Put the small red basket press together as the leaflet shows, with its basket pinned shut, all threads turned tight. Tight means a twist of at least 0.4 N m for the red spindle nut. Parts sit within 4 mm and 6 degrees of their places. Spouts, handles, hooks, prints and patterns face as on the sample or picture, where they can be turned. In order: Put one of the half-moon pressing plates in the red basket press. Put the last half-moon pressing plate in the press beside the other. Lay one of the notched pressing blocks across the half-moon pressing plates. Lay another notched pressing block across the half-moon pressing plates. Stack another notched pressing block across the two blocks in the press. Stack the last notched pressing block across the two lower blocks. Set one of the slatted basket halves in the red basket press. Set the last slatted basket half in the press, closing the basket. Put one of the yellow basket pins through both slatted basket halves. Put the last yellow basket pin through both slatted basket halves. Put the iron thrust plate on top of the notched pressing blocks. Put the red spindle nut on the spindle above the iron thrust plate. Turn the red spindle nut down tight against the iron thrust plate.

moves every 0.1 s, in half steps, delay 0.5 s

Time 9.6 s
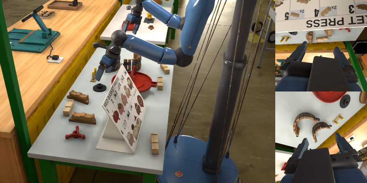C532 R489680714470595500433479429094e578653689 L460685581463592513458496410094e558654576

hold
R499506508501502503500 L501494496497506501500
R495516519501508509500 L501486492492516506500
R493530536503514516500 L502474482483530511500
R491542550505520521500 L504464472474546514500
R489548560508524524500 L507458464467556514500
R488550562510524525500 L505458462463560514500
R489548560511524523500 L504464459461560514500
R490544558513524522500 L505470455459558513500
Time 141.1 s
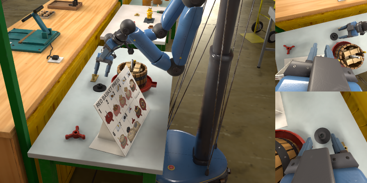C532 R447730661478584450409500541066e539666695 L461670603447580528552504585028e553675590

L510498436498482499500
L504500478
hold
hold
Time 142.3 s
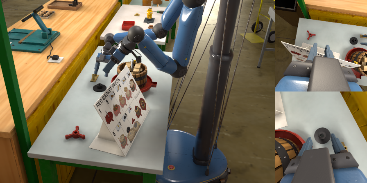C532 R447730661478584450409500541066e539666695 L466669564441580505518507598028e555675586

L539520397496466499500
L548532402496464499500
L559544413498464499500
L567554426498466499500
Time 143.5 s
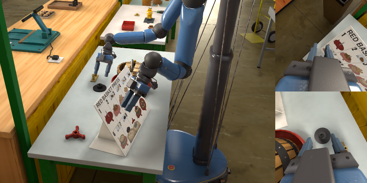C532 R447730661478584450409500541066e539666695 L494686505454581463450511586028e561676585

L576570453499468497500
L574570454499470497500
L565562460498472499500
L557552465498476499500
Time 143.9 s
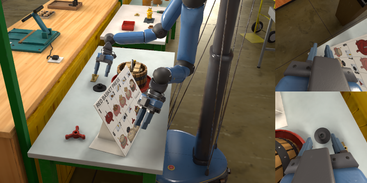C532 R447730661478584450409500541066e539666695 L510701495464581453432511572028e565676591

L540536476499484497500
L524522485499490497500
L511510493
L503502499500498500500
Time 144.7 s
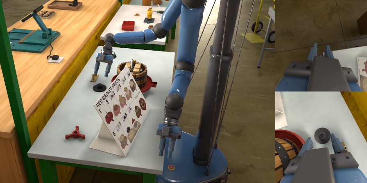C532 R447730661478584450409500541066e539666695 L535725479485580442411514543028e565676590

R496544488
R494552487502500501500
R492552487
R494548487
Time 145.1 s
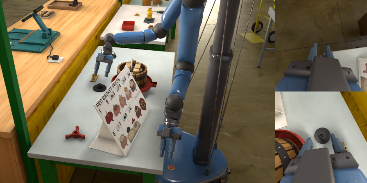C532 R447730661478584450409500541066e539666695 L535726478485580442411514542028e565676590

R497536490
R498524495
R499510497
R501504498
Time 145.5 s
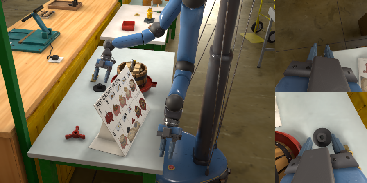C532 R446740659478584450409500541066e535664694 L535726478485580442411514542028e565676590

hold
hold
R500498500500500500460
R500500500500500500460
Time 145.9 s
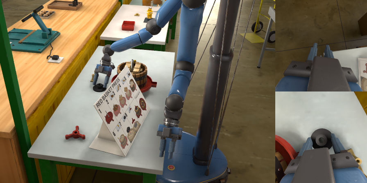C532 R445747657478584450409500541066e528659692 L535726478485580442411514542028e565676590

R500500500500500500460
R500498500500500500460
R500498500500500500460
R500500500500500500490
R500500500500500500490
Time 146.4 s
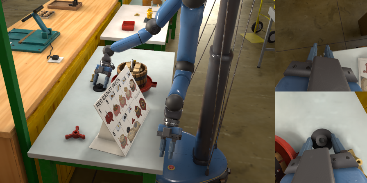C532 R445747656477584451409500541066e528659692 L535726478485580442411514542028e565676590

R500500500500500500490
hold
hold
hold
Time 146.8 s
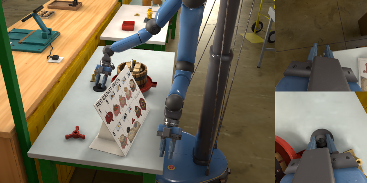C532 R445748656478584451409500541036e528659692 L535726478485580442411514542028e565676590

hold
R502484501
R502466501
R500440500500502500500
R503422499500504500500
R507406498500506500500
R513398500497508501500 L502500501
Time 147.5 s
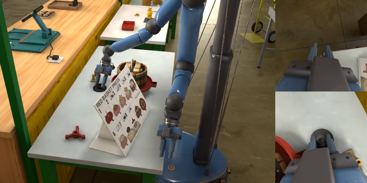C532 R445748656478584451409500541036e528659692 L535726478485580442411514542028e565676590

R523398500497508501500
R537404498500508500500
R553410496500508500500
R563416495498510499500
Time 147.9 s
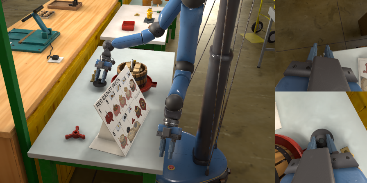C532 R446736657477584452409500542036e535664693 L535726478485580442411514542028e565676590

R574422495498510499500
R581428493499508502500
R583436494499508502500
R586442492498508499500
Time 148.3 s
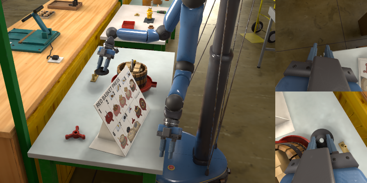C532 R451715657474584453412499548036e546669693 L535726479485580442411514542028e565676590

R591448494498508499500
R593460495498508499500
R585484494500506500500
R572504494500506500500
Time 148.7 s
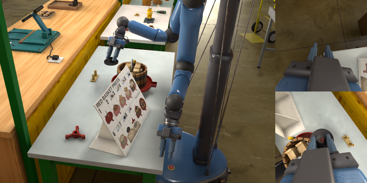C532 R466698656470584455416499554036e559673694 L535726479485580442411514542028e565676590

R544516497
R517520500
R503512499
R500504500
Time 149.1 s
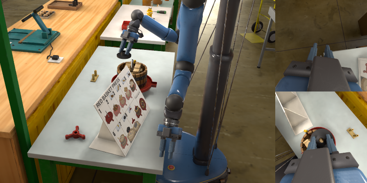C532 R486687655467584457420500560036e574676696 L535726479485580442411514542028e565676590

hold
hold
hold
hold
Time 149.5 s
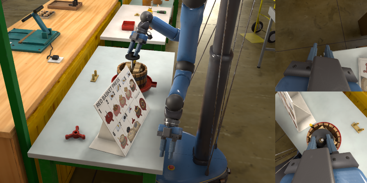C532 R496690654466584458422499562036e585676699 L536726479485580442411514542028e565676590

R500500500
R500504500
R502510501
R502514501
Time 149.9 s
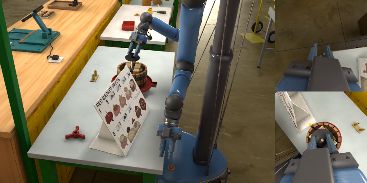C532 R496691654466584458422500562036e585676699 L535726479485580442411514542028e565676590

R502518501
R502520501
R502526501
R500530500
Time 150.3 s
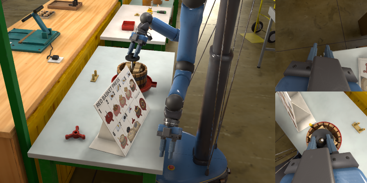C532 R496692654466584458422500562036e586676699 L535726479485580442411514542028e565676590

R500528500
R502524501
R502518501
R502512501
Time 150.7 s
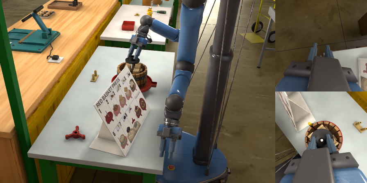C532 R496696654466584458422500562036e588676699 L535726479485580442411514542028e565676590

hold
hold
R500498500
hold
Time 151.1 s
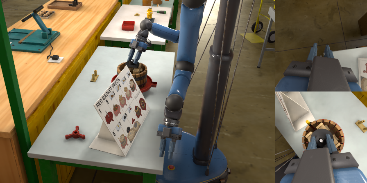C532 R496703654466584458422500562036e590675700 L535726479485580442411514542028e565676590

R500500500498500499515
hold
R502500501500500500500
hold
hold
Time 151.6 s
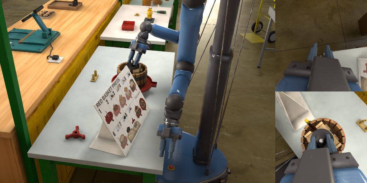C532 R496705654466584458422500562036e591675700 L535726479485580442411514542028e565676590

hold
hold
hold
R501486503 L498482493
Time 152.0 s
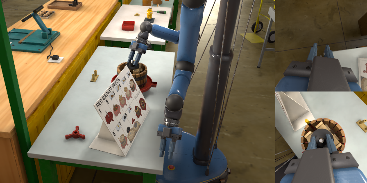C532 R496705654466584457422500562040e591675700 L535726479485580442411514542028e565676590

R504470506 L497462486
R509456512 L495436477
R510450519 L494412468497500501500
R506464543 L492398463
R501484568 L492398463497500501500
